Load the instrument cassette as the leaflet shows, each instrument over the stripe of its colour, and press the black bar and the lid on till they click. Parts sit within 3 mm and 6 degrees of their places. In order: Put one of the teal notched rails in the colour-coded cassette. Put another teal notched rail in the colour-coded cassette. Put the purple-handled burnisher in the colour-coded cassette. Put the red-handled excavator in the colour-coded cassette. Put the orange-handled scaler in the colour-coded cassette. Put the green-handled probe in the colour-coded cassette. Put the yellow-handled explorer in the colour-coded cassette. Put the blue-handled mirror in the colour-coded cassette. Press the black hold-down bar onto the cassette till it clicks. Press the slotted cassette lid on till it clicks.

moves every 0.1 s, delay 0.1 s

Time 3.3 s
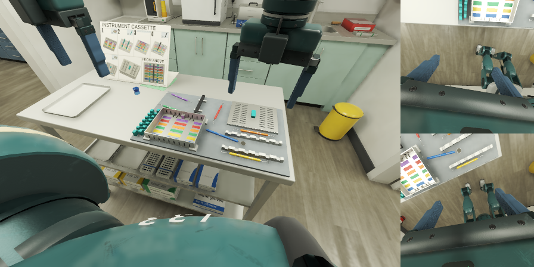C546 R534544321500600501589501455110e587502270 L441533331499600500589501455110e391492277 E527546

hold
B500501501
B502504504
B504508507
B505513511
B506517514
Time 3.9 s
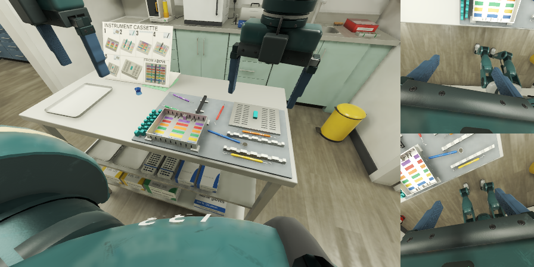C546 R534544321499600501589501455110e586502271 L441533331499600500589501455110e390492277 E527546

B508520518
B509523521
B510526523
B511529525
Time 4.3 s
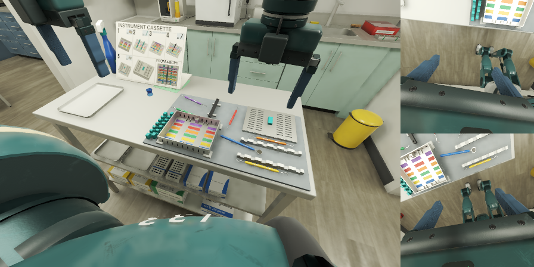C546 R534544321499600501589501455110e587502270 L441533331499600500589501455110e391492277 E527546

B512532528
B513534530
B513535531
B513537532
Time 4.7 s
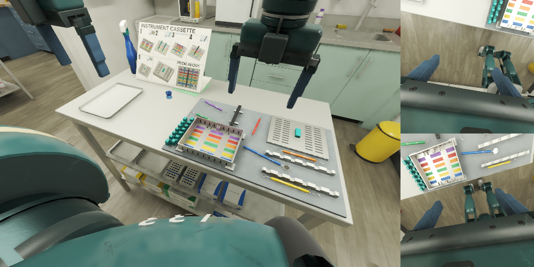C546 R534544321500600501589501455110e585502272 L441533331499600500589501455110e389492277 E527546

B514538533
B514538534
B514538534
B514537533
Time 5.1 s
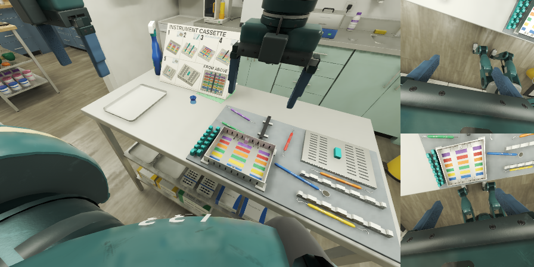C546 R534544321500600501589501455110e585502272 L441533331499600500589501455110e389492277 E527546

B514536532
B513535531
B512533529
B512531527
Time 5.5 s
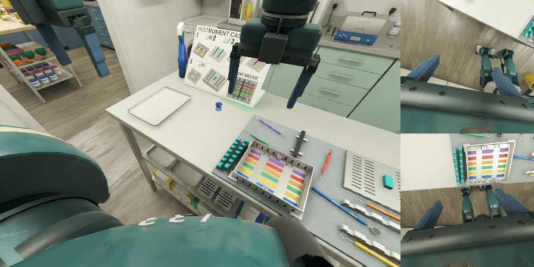C546 R534544321500600501589501455110e585502272 L441533331499600500589501455110e389492277 E527546

B511528525
B510525522
B508522519
B507519516
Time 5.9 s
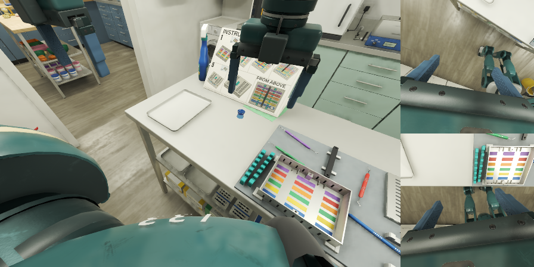C546 R534544321500600501589501455110e586502271 L441533331499600500589501455110e390492277 E527546

B506514513
B504510509
B502506506
hold
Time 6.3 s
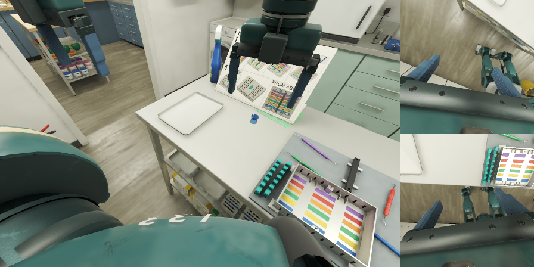C546 R534544321500600501589501455110e587502270 L441533331499600500589501455110e391492277 E527546

hold
hold
hold
hold
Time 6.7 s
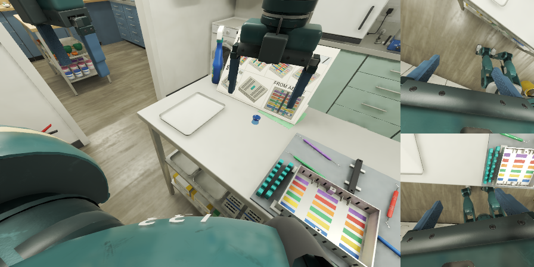C546 R534544321499600501589501455110e587502270 L441533331499600500589501455110e391492277 E527546

E498500
E484500
E457500
E423500
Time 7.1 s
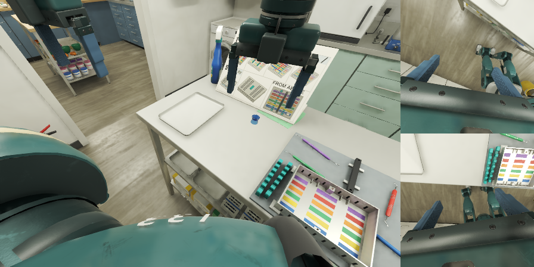C546 R530544322499600501591501458110e586502272 L438533329499600500591501458110e389492273 E525546

E391500
E369500
E358500
E362500
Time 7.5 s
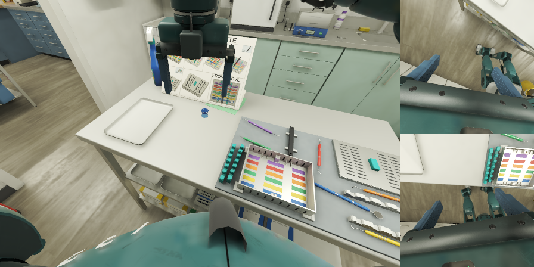C546 R485544325499600501600501503110e557502306 L399533289499600500600501503110e381492217 E498546

E377500
E405500
E440500
hold
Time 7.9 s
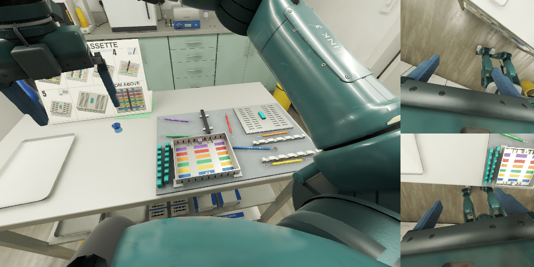C546 R440544304499600500585501552110e511502322 L382533231500600499585501552110e402492160 E468546

hold
hold
hold
hold
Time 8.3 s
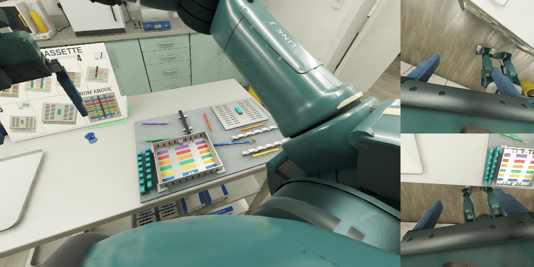C546 R435544300499600500582501558110e505502323 L382533223500600499582501558110e407492153 E465546

hold
R503507504500501500460
R506516508500503500460
R510527513500505500460
R513534516500507500460
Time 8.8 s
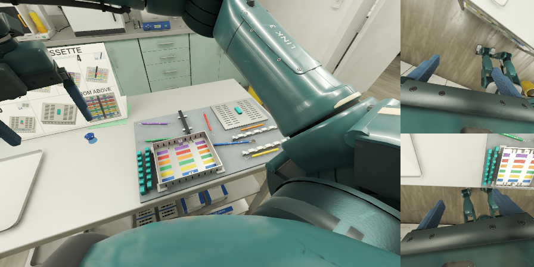C546 R437550303499600500584501554090e508505327 L382533223500600499582501558110e407492153 E465546

R515539519500508500460
R516540520500508500460
R516541520500508500460
R516541519500507500466
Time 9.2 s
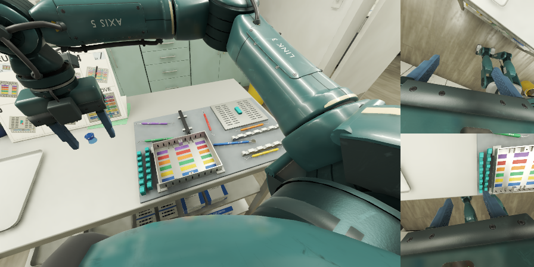C546 R444568311499600500590501544054e516514334 L382533223500600499582501558110e407492153 E465546

R515541518500507500500e516517511
R515541518500507500500e514516509
R512539515500506500500
R509535511500505500500
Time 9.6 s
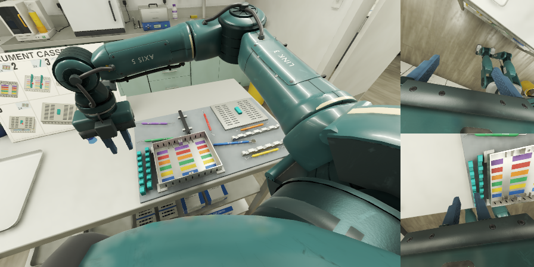C546 R450586319499600500594501534029e522521338 L382533223500600499582501558110e407492153 E465546

R505528506
R502520503
R501511501
hold
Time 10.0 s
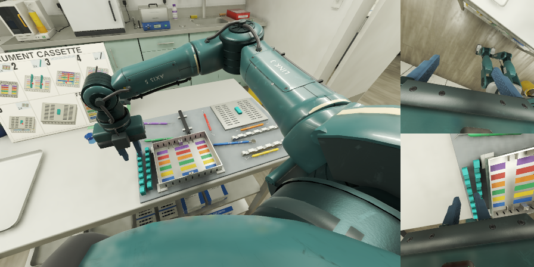C546 R452596321499600500595501532029e523526339 L382533223500600499582501558110e407492153 E465546

hold
hold
R501508500500501500486
R503516500
R503518500
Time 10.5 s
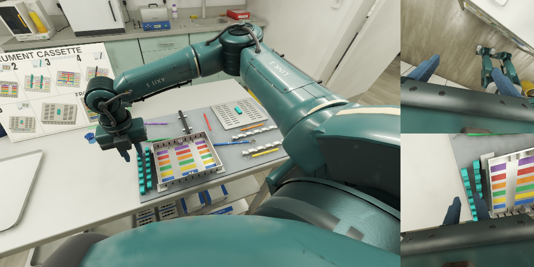C546 R453599321499600500595500531019e523528340 L382533223500600499582501558110e407492153 E465546

R502515500
R501514500
R500514500
R500513500
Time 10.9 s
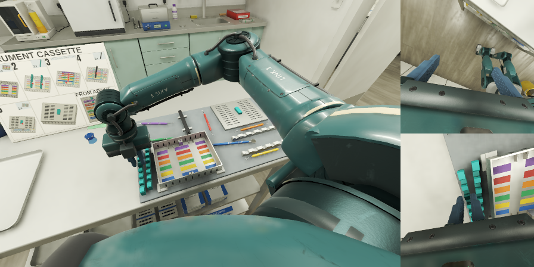C546 R453606321499600501595500531015e523531340 L382533223500600499582501558110e407492153 E465546

R500510500
R500506500
hold
hold
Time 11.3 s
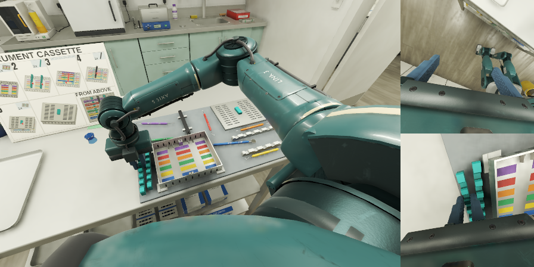C546 R453609321499600501595500531015e523533340 L382533223500600499582501558110e407492153 E465546

R500499500500500500485
hold
hold
R500500500
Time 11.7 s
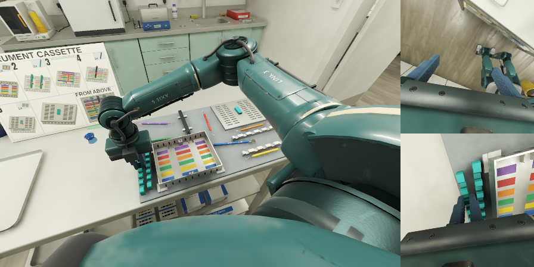C546 R453608321499600501595500531011e523533340 L382533223500600499582501558110e407492153 E465546

R500499500
R500492500
R500483500
R500477500
R502474500500500499500
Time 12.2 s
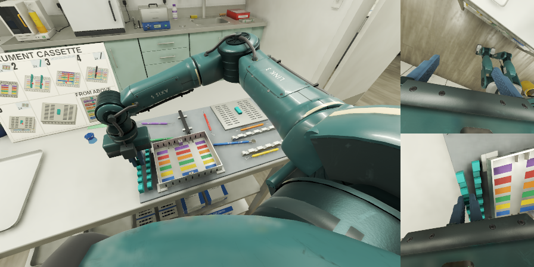C546 R453602321499600501595501531011e524530340 L382533223500600499582501558110e407492153 E465546

R509476503499500499500
R519483507e521488504
R530489511498500499500
R538495513497500499500
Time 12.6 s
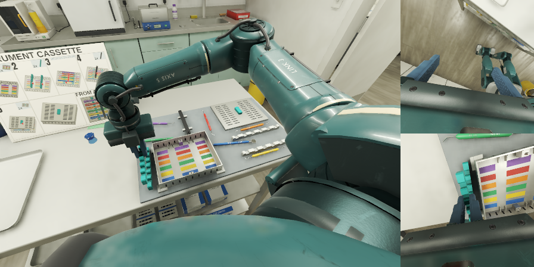C546 R463594324500600498595500531011e533525341 L382533223500600499582501558110e407492153 E465546

R540499514497499499500
R538502514498499499500
R527506510498500499500
R515510505
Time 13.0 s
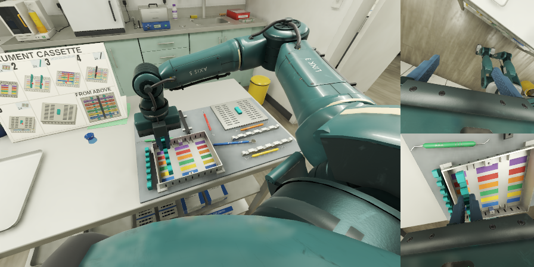C546 R477595329501600495595501532011e549527343 L382533223500600499582501558110e407492153 E465546

R506507502
R502502501
hold
hold
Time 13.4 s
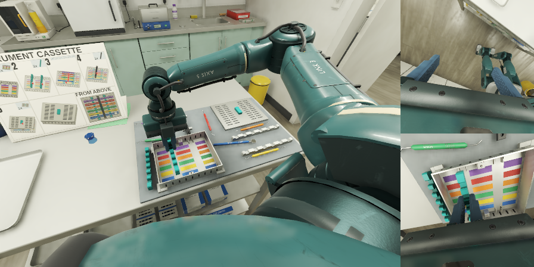C546 R479597330501600495595500532011e550527343 L382533223500600499582501558110e407492153 E465546

R500503501
R501505501
R501507501
R500507501
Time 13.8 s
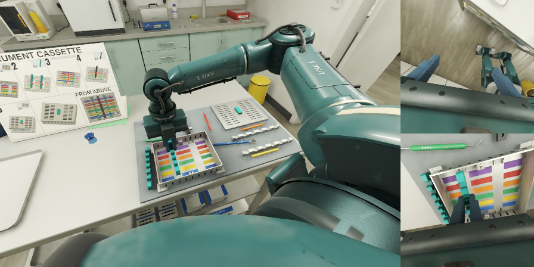C546 R479599330501600495595500532011e551528343 L382533223500600499582501558110e407492153 E465546

R499507502
R499508502501500501500
R500509501503500501500
R501511500505500502500
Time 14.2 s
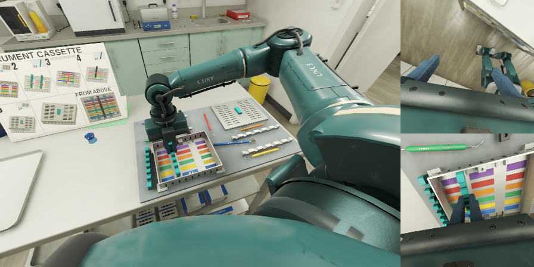C546 R479603330500600498595500532011e550530343 L382533223500600499582501558110e407492153 E465546

R500512500e498501500
R500512500501500501500
R500509500501500500500
R500507500500500500511
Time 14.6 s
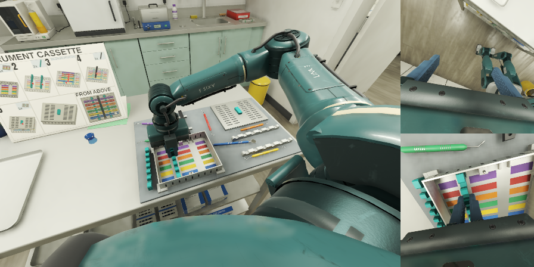C546 R479607330499600501595500532011e550531343 L382533223500600499582501558110e407492153 E465546

hold
hold
hold
hold
hold
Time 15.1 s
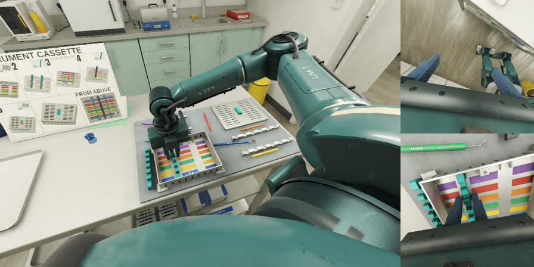C546 R479608330499600500595501532022e550532343 L382533223500600499582501558110e407492153 E465546

R500491500
R500481500
R499474499
R496473497
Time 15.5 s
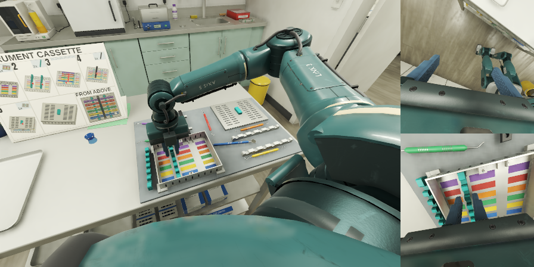C546 R479601330499600500595501532022e551529343 L382533223500600499582501558110e407492153 E465546

R486477492500501500500
R476485486500502499507
R467493481500502499500
R464500479500503500500e458496496
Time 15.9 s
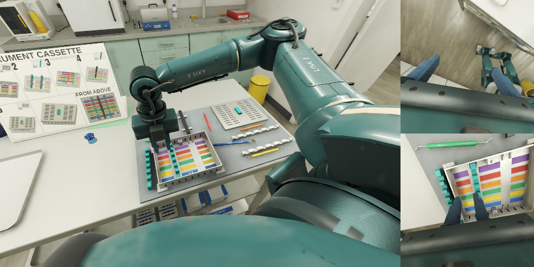C546 R469594325500600500595500530029e540525342 L382533223500600499582501558110e407492153 E465546

R471505483
R481506489
R491504495500501500500
hold
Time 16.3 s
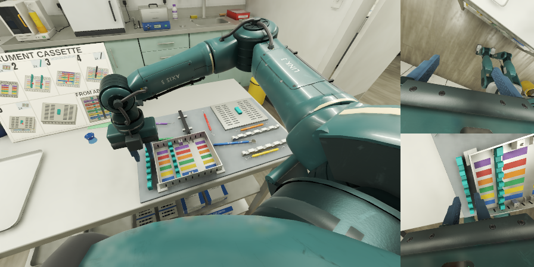C546 R460595319500600501596500527029e530525341 L382533223500600499582501558110e407492153 E465546

R500500499
hold
R501500499500500501491
R503500494
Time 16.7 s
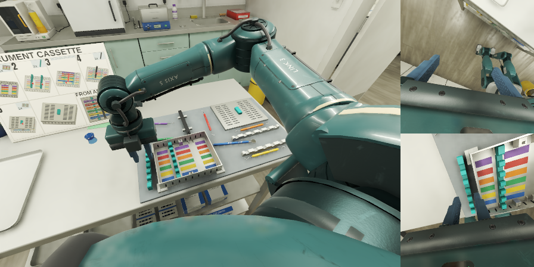C546 R460596319499600501596500527029e530525341 L382533223500600499582501558110e407492153 E465546

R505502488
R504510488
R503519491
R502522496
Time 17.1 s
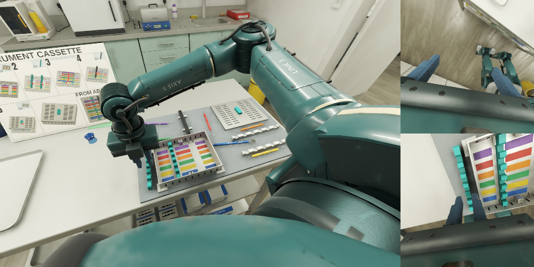C546 R461600315499600501596501527020e529527341 L382533223500600499582501558110e407492153 E465546

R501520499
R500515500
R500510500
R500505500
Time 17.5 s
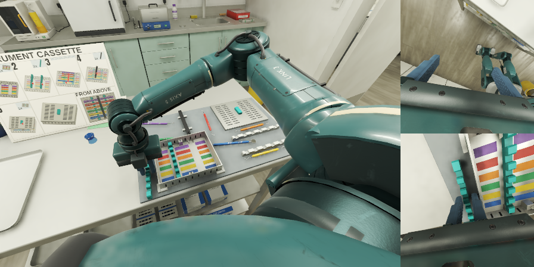C546 R462607314499600501596501527020e529531341 L382533223500600499582501558110e407492153 E465546

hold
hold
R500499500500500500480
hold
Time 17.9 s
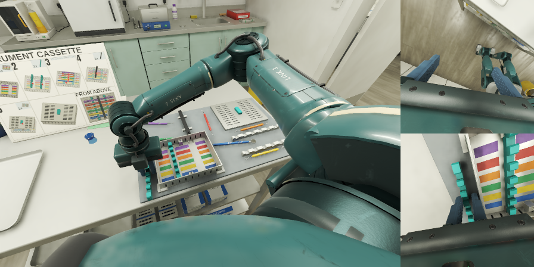C546 R462607314499600501596501527016e529531341 L382533223500600499582501558110e407492153 E465546

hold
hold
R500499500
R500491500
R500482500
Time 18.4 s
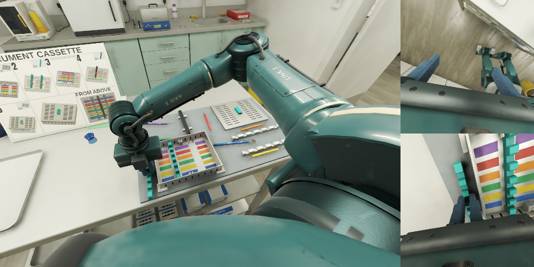C546 R462606314499600501596501527011e529531341 L382533223500600499582501558110e407492153 E465546

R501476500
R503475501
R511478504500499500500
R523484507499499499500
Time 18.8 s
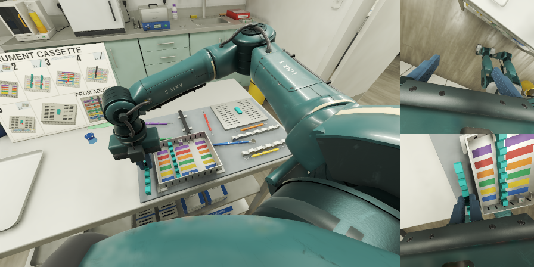C546 R463596315499600501596501527011e533526342 L382533223500600499582501558110e407492153 E465546

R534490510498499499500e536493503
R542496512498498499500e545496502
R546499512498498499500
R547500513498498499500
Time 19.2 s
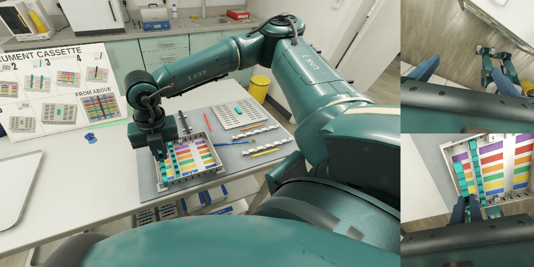C546 R481593320500600498595501530011e552524342 L382533223500600499582501558110e407492153 E465546

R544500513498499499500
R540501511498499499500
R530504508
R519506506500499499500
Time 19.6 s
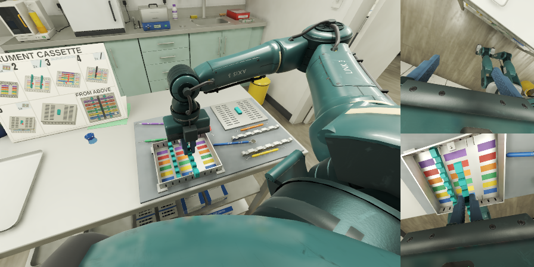C546 R497593324500600495595501532011e571527338 L382533223500600499582501558110e407492153 E465546

R509505503
hold
hold
hold
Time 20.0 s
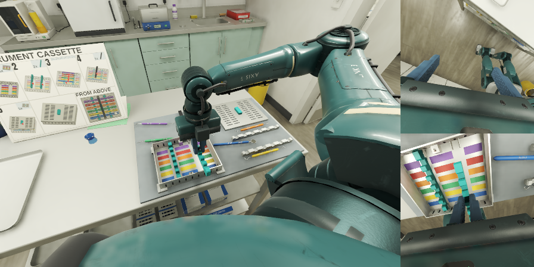C546 R501595325501600496595500532011e573528338 L382533223500600499582501558110e407492153 E465546

R497500506
R495500512
R494500515
R494501514e494496501
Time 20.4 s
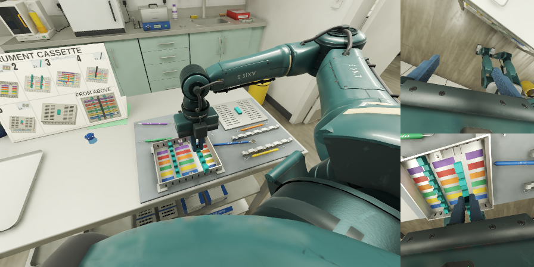C546 R499595329501600496595500532011e572528338 L382533223500600499582501558110e407492153 E465546

R496504510e495497501
R498506506
R499507503
R499508502
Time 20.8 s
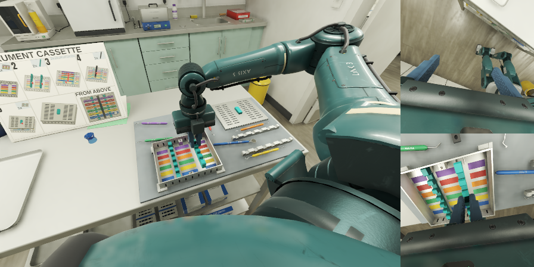C546 R498597332501600496595500532011e571527339 L382533223500600499582501558110e407492153 E465546

R499507502501500500500
R500507502
R500509501503500501500
R500512500504500502500
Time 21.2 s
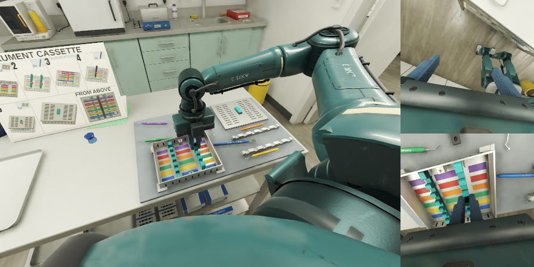C546 R498600333501600498595500532011e570529339 L382533223500600499582501558110e407492153 E465546

R500513500503501502500
R500512500502500501500
R500509499501500500500
R500506499500500500511
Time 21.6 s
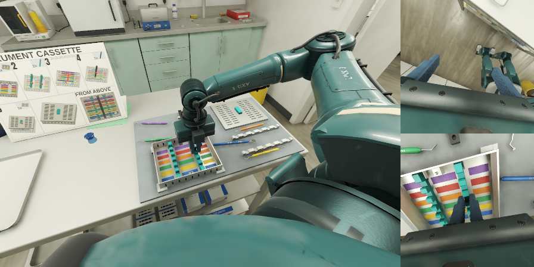C546 R498605333500600502595500532011e570531339 L382533223500600499582501558110e407492153 E465546

R500503500
hold
hold
hold
hold
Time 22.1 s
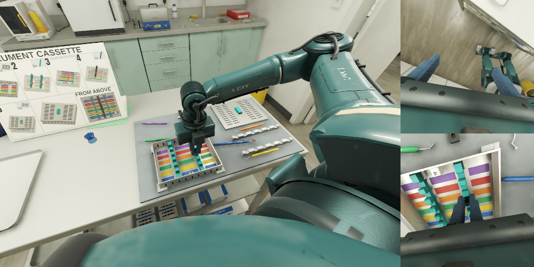C546 R498606333500600501595500532011e570531339 L382533223500600499582501558110e407492153 E465546

hold
hold
hold
hold
R500491500
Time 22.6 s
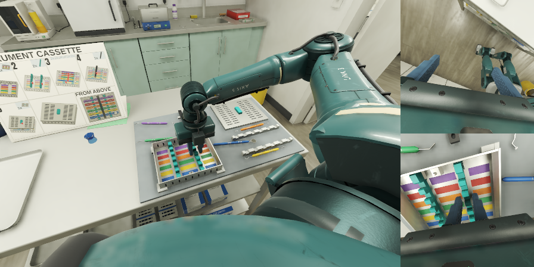C546 R498606333500600501595500532022e570531339 L382533223500600499582501558110e407492153 E465546

R499481500500501500500
R496475503500504500500
R492476506500508500500
R485482512500517500500
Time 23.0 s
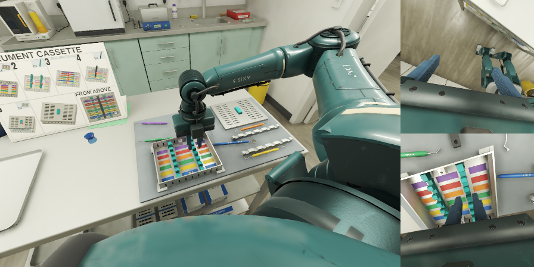C546 R496596334499600501597501526022e570528339 L382533223500600499582501558110e407492153 E465546

R479489518500524499504
R475495521500527499500e474492506
R474499521500528500500
R474499521500529501500
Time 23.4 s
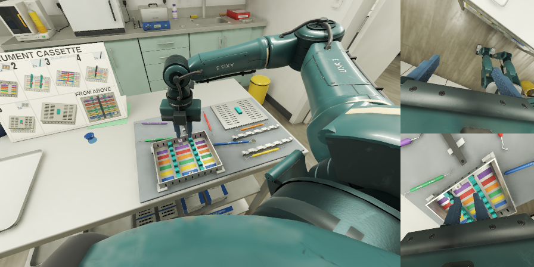C546 R485594344500600501598500481026e560525341 L382533223500600499582501558110e407492153 E465546

R474500522500529501500
R474500522500529500500
R474500521500529500500
R475500521501528500500
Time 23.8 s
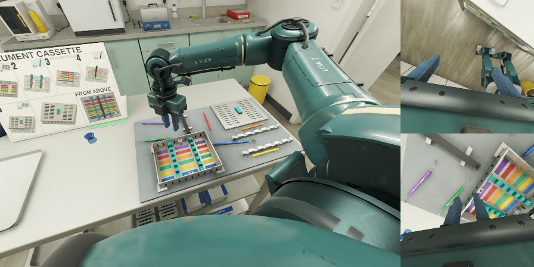C546 R475593352500600500583500445026e548526343 L382533223500600499582501558110e407492153 E465546

R475500521501528501500
R474500521501528501500
R474500521500528501500
R474500522500529500500
